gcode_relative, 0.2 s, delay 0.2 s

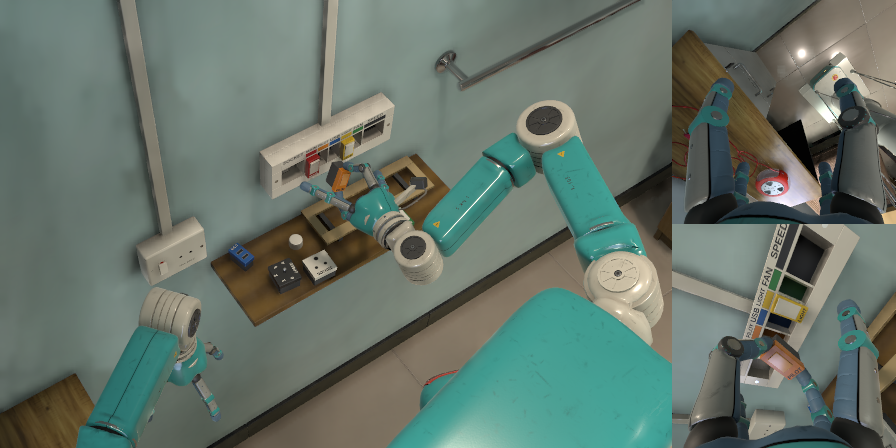R 531 -247 198, 96 -24 -15, -5 39 -92, 38, tips 0 -25 123, 76 0 122, 0 27 123, -84 0 118. L 477 175 109, 0 0 -100, 0 -100 0, 126, tips 0 73 123, 73 0 123, 0 -73 123, -73 0 123. Base. Camera -76 517 1431, 37 -45 -81, -73 -68 5

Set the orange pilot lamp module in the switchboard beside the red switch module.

T1 G91 G1 X2.5 Y-0.2 Z0.4 A-5.1 B-0.2 C0.1 S23.6
